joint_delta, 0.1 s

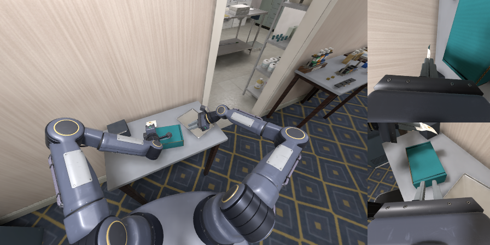R joints 57 73 67 90 -41 48 111, 541 -158 133, 18 77 -61, 97 -24 -1, 18. L joints 13 68 37 117 23 -81 36, 565 74 159, 92 7 -38, -38 -3 -92, 0. Torso joints 582. Base. Head -12 50. Camera 49 -16 791, 62 -13 -77, -20 -98 0

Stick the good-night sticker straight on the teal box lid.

L443540498478494471500500 B500500500
